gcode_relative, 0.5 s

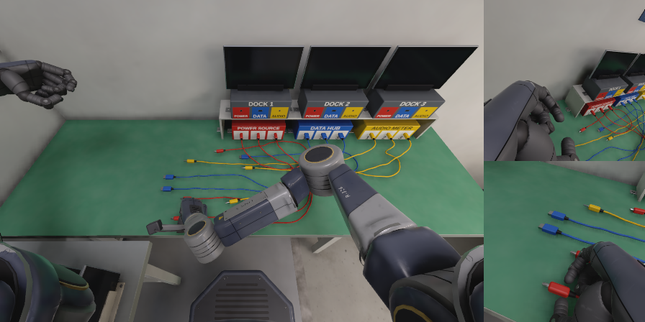R 322 196 798, -2 47 -88, 100 4 -1, 10, tips 18 29 106, 18 65 108, 6 43 74, -10 40 66, -21 39 59. L 479 386 1139, -16 -82 -56, -98 19 0, 12, tips 18 -28 107, 17 -66 108, 6 -43 74, -10 -40 66, -21 -39 59. Base. Head 0 54. Camera 106 2 1411, 59 0 -81, 0 -100 0

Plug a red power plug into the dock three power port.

T1 G91 G1 X-0.1 Y0.0 Z1.2 A0.0 B0.0 C0.0 S1.4
T1 M100 (thumb) 0.1 5.2 0.0
T1 M100 (index) 1.3 -8.1 0.3
